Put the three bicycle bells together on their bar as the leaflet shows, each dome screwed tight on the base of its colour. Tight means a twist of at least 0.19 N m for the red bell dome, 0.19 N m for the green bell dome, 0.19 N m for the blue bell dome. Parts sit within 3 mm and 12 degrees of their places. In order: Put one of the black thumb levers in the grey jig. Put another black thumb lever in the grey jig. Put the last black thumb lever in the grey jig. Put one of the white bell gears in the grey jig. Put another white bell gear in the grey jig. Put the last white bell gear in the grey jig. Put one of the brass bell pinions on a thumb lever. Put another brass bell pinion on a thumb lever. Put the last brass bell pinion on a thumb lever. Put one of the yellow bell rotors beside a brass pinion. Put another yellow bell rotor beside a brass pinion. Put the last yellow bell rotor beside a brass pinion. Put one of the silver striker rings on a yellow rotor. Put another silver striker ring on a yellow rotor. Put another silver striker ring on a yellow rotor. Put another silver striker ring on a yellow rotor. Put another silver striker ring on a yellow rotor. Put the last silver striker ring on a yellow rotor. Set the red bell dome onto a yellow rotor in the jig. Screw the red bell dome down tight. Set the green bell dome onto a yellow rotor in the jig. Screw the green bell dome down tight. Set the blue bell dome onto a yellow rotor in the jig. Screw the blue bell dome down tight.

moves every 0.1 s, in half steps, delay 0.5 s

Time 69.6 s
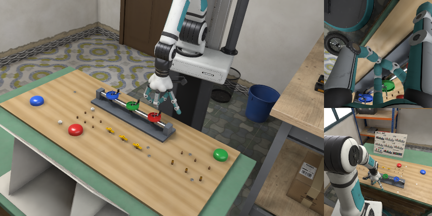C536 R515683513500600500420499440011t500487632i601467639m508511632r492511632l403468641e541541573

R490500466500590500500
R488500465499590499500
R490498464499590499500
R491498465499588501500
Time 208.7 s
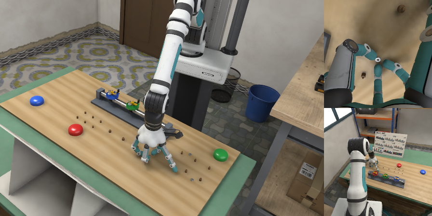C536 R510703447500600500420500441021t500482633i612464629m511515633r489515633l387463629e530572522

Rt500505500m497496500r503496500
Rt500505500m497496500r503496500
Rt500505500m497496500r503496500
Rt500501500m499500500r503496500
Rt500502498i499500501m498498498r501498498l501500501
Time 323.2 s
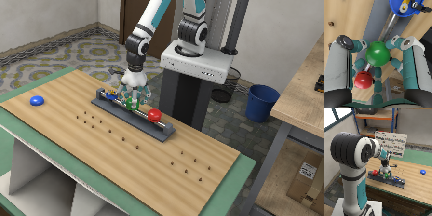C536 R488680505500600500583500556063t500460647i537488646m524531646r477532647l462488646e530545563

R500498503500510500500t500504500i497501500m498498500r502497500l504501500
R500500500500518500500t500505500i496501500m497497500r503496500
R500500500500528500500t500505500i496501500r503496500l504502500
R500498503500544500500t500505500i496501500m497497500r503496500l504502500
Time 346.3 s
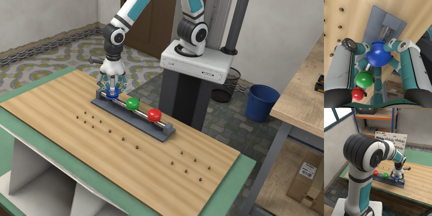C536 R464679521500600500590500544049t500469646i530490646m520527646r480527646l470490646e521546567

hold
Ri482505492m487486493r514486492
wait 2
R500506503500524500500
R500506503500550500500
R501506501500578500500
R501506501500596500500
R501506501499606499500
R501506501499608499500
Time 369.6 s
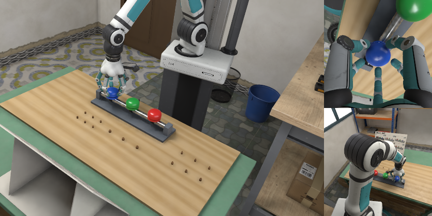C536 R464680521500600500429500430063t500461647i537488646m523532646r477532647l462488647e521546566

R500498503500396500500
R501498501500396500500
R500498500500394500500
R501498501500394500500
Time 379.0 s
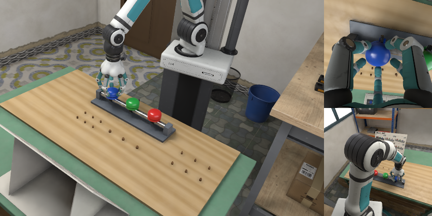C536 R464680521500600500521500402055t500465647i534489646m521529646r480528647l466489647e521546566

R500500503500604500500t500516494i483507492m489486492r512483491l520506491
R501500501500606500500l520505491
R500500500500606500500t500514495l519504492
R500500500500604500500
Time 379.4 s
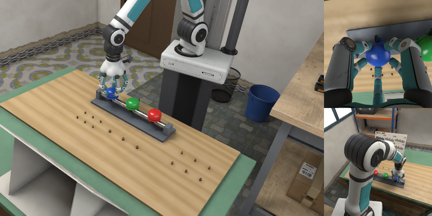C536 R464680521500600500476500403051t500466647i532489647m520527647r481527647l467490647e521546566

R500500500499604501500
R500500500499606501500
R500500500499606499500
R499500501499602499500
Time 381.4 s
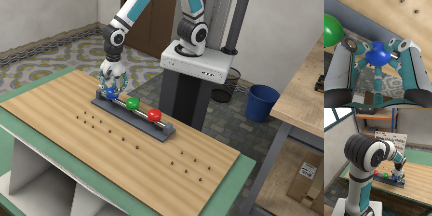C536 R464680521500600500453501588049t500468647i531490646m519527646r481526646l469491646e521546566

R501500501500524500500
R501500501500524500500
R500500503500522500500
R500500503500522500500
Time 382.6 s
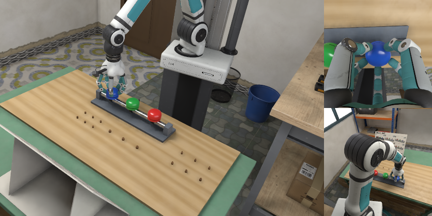C536 R464680521500600500503500600049t500468647i531490646m519527646r481526646l469491646e521546566

R500500500500524500500
R501500501501524501500
R501500501501522501500
R500500503500522500500
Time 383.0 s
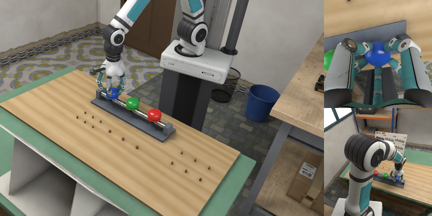C536 R464680521500600500520500598049t500468647i531490646m519527646r481526646l469491646e521546566

R500500503500524500500
R500500500500522500500
R500500500500514500500
hold
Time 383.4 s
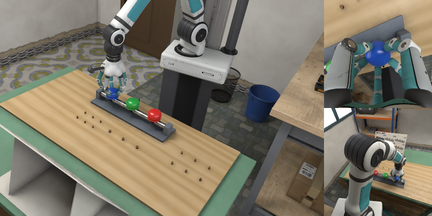C536 R464680521500600500537500593049t500468647i531490646m519527646r481526646l469491646e521546566

hold
R500498503500498500500t500510496i488505494m493489495r508487494l514503494
R500498503500496500500t500503499i496502499m498496499r503496499l505501499
R500498500500492500500t500499500i501500500m501500500r500501500l499500500
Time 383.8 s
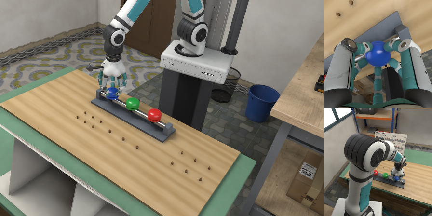C536 R464680521500600500550500587049t500468647i531490646m519527646r481526646l469491646e521546566

R500498500500486500500m501501500
R501498501500472500500r500501500
R500498503500456500500t500499500i501500500l499500500
R500498503500430500500t500497500i503499500m502502500r498502500l497499500
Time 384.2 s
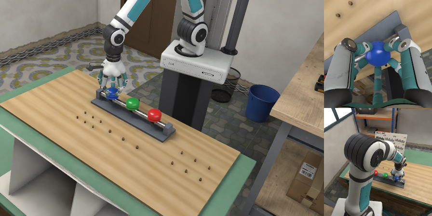C536 R464680521500600500549500587049t500467647i531490646m519527646r481526647l468490647e521546567

R500498500500406500500t500494500i505498500m504505500r496505500l495498500
R500500500500396500500t500494499i504498500m504504500r496505499l496498500
R500500503500394500500t500497500m502502500r498503500
R500498503500394500500
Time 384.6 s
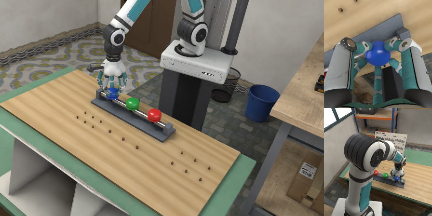C536 R464680521500600500531500595053t500466647i533490647m520529646r480528647l467490647e521546567

R501498501500394500500
R501498501499394501500
R501500501500396500500
R499498501500396500500
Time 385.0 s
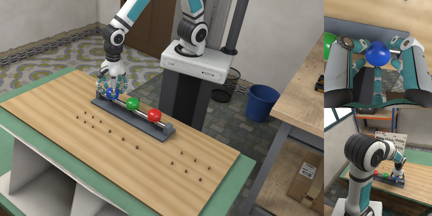C536 R464680521500600500459500591064t500460646i537488647m523532646r476532646l463489647e521546566

R499498501500394500500
R500498503500394500500
R501500501500394500500
R500498500500394500500
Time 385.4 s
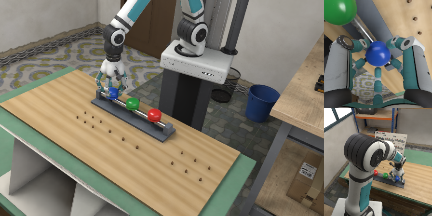C536 R464680521500600500407500536064t500460647i538488647m523532646r476533647l462488647e521546566

R501498501500394500500
R501498501500396500500
R500500503500396500500
R499500501500394500500
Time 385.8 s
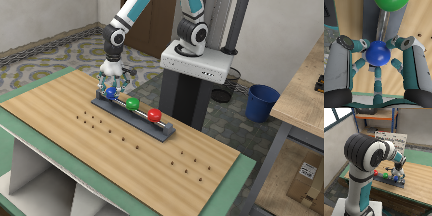C536 R464680521500600500408500460064t500460647i538488647m523532646r476533647l462488647e521546566

R500498500500394500500
R501498501500394500500
R501498501500394500500
R500498503500394500500
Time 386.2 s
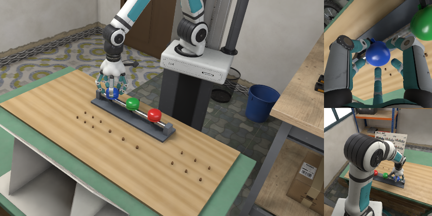C536 R464680521500600500463500407064t500460647i538488647m523532646r476533647l462488647e521546567

R500498503500394500500
R501500501500398500500
R501500501499414501500
R500498500499434501500
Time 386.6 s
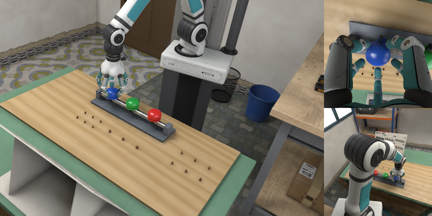C536 R464680521500600500540500408064t500460647i538488647m523532646r476533647l462488647e521546566

R500498503500464500500
R500498503500488500500
R500500503500498500500
R500498500
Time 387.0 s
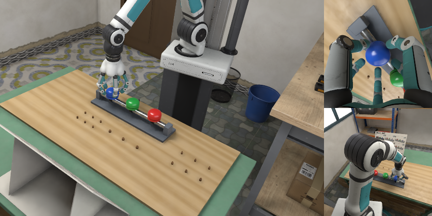C536 R464680521500600500591500458064t500460647i538488647m523532646r476533647l462488647e521546566

R500498500t500502500i499500500r501498500l502500500
R501500501500504500500t500506500i495501500m498497501r503496500l505501500
R501500501500508500500m496494501r503495500l505501500
R501500501500516500500t500506500i495502500m497496500r504495500l505502500
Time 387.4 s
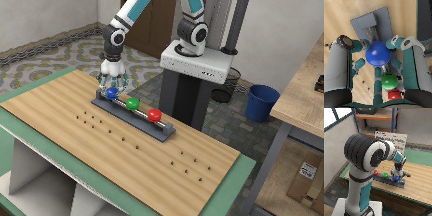C536 R464680521500600500597500474064t500460647i538488647m523532646r476532647l462488647e521546567

R500500503500526500500t500502500i495502500m497495500r504495500l505502500
R500500503500536500500t500503499i497501499m497496499r502497499l504501499
R501500501500544500500t500508497i491503496m493491496r506492496l510502496
R501500501500550500500t500513494i484506492m489486492r510486492l517504492
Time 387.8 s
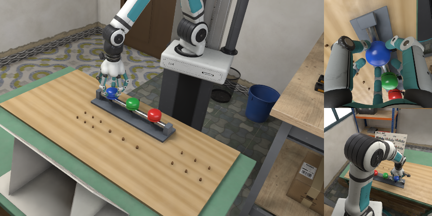C536 R464680521500600500596500471057t500465647i534489647m522530647r478529647l466489647e521546566

R500500503500550500500t500514494i483506492m488485492r510485492l518505492
R500500503500550500500i484506493
R501498501500550500500t500512495m490485493l517504493
R501498501500550500500
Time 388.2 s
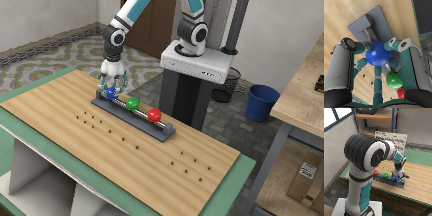C536 R464680521500600500586500448051t500467647i532489646m520527647r481527647l468490647e521546566

R501500501500550500500
R500498503500550500500
R500498503500550500500
R501500501500550500500
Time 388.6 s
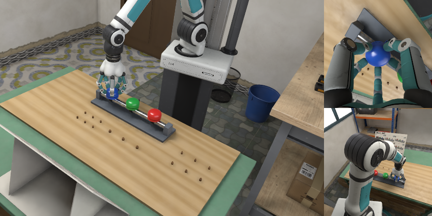C536 R464680521500600500561500420049t500468646i531489646m519527646r481526646l469491646e521546566

R501498501500550500500i485507494l518503493
R501498501500550500500
R501498501500550500500
R501498501500548500500
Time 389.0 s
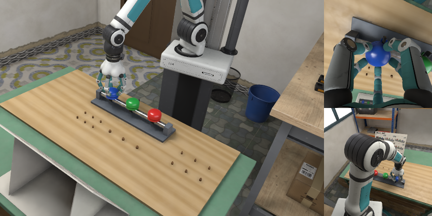C536 R464680521500600500527500404049t500468646i531489646m519527646r481526646l469491646e521547566

R500500503499548499500
R500498503497550500500
R501498501500550500500
R501500501500550500500
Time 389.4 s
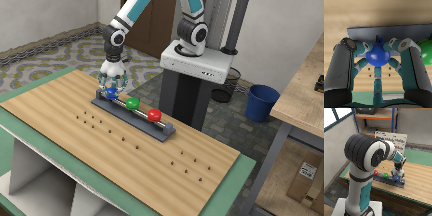C536 R464680521500600500490500400049t500468646i531490646m519527646r481526646l469490646e521547566

R501500501500550500500
R501498501500550500500
R501498501500550500500
R501498501500550500500
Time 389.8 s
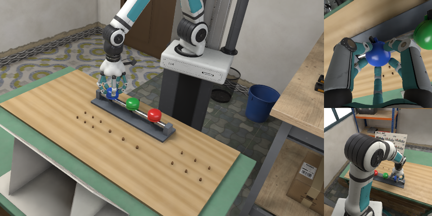C536 R464680521500600500455500411049t500468646i531490646m519527646r481526646l469490646e521546566

R501498501500550500500
R501498501500550500500
R501498501500550500500
R501498501500550500500
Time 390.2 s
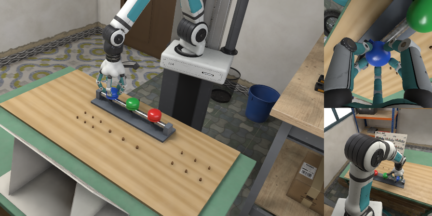C536 R464680521500600500426500433049t500468646i531490646m519527646r481526646l469490646e521547566

R500498500499550501500i485506493l518502492
R500498500499550501500
R501498501500550500500
R500498500500550500500
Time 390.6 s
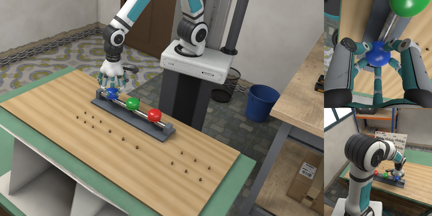C536 R464680521500600500406500465049t500468646i531490646m519527646r481526646l469490646e521547566

R500498500500550500500
R501498501500550500500
R501498501500550500500
R501498501500548500500
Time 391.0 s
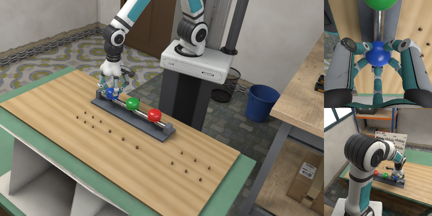C536 R464680521500600500400500501049t500468646i531490646m519527646r481526646l469490646e521546566

R500498500500548500500
R500498500499550501500
R501498501499550501500
R500498500500550500500
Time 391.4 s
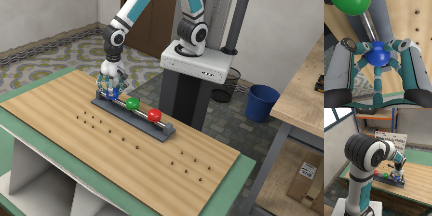C536 R464680521500600500407500538049t500468646i531490646m519527646r481526646l469490646e521547566

R500498500500550500500
R500498500500550500500
R500498500500550500500
R500498500500550500500
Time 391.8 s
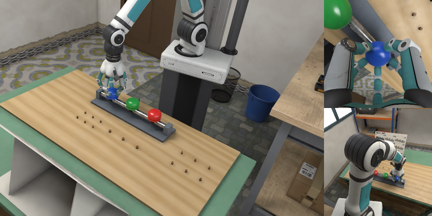C536 R464680521500600500427500568049t500468646i531490646m519527646r481526646l469490646e521546566

R500498500500550500500
R500498500500550500500
R500498500499550501500
R501498501499550501500
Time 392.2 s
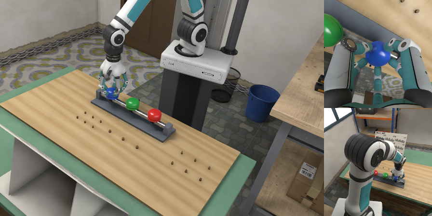C536 R464680521500600500457500590049t500468646i531490646m519527646r481526646l469490646e521547566

R500498500500550500500
R499498501500550500500
R499498501500548500500
R499498501500542500500
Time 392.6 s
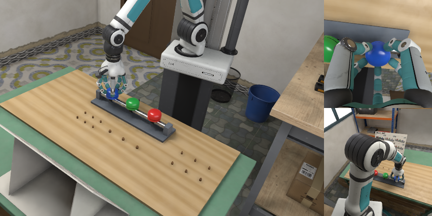C536 R464680521500600500493500600049t500468646i531490646m519527646r481526646l469490646e521547566

R499498501500532500500i485508493r507485493l519500492
R499498501500518500500
hold
Ri486510493m487488492r505484493l519498492
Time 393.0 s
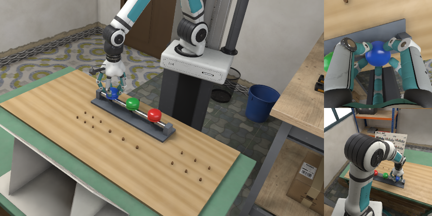C536 R464680521500600500529500596049t500468646i530488646m520526646r482526646l469491646e521546566

hold
Rt500509497i488507495m489490495r505488495l515501494
Rt500504499i495503498m496496498r502495498l506499498
R499498501500498500500t500499500i501500500m501500500r500501500l499500500
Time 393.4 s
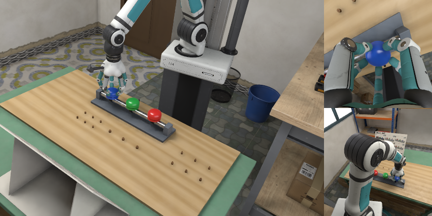C536 R464680521500600500542500591048t500468646i530488646m521525646r483526646l469492646e521547566

R499496501500494500500m501500500
R499496501500488500500t500499500i501500500m501500500r499500500
R500498503500474500500t500499500m501500500r499500500l500499500
R501498501500458500500t500497500i503499500m502502500r499502500l498499500
R501500501500434500500t500496500m502503500r498504500l496498500
R500500503500410500500i503499500
R500500503500396500500m501502500
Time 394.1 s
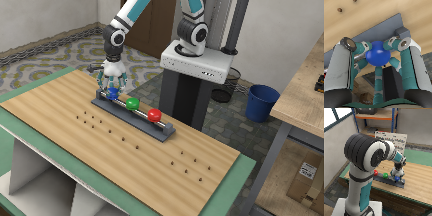C536 R464680521500600500539500592052t500466646i532487646m522527647r482528646l467492646e521546566

R501498501500394500500t500499500i502500500m500502500r498501500l499499500
R501498501500394500500t500499500i502501500l499499500
R500498503499394499500t500499500m499502500l499499500
R499498501499396499500i502501500r499500500l500499500
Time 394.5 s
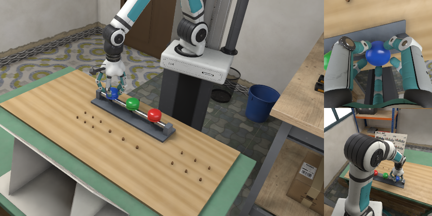C536 R464680521500600500500500600058t500463646i534487646m524529647r480530646l465490646e521546566

R500498500500396500500l500499500
R501498501500394500500
R501500501500394500500
R500500503500394500500
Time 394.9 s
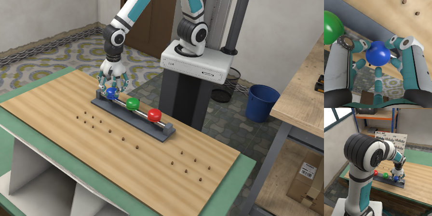C536 R464680521500600500429500571062t500461646i536487646m524531647r478532646l463489646e521546567

R500498500500394500500
R500498500500394500500
R501498501500394500500
R500500503500394500500
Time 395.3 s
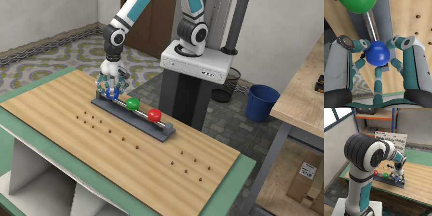C536 R464680521500600500400500501062t500461646i538488646m523532647r477532646l463488646e521546567

R500498503500396500500
R500498503500396500500
R501498501500394500500
R501500501500394500500
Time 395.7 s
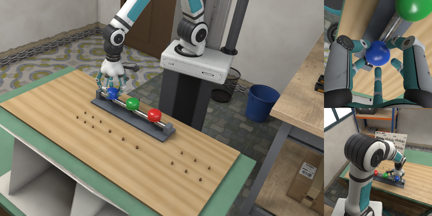C536 R464680521500600500429500430062t500461646i538488646m523532647r477532646l463488646e521546566

R500498500499394501500
R500498500499394501500
R500498503500394500500
R500500503500396500500
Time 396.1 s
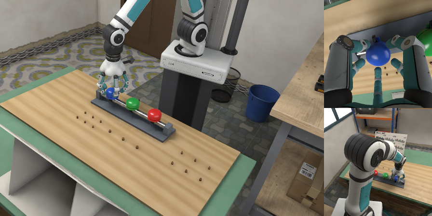C536 R464680521500600500499500400062t500461646i538488646m523532647r477532646l463488646e521546566

R500498503500412500500
R501498501500432500500
R500498500500460500500
hold
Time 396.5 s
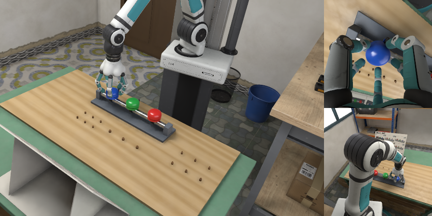C536 R464680521500600500570500428062t500461646i538488646m523532647r477532646l463488646e521546567

hold
R501500501500504500500m499499500
R501500501500510500500t500504500i497501500m497496500r502497500l504501500
R500500503500518500500i493502500r502496500
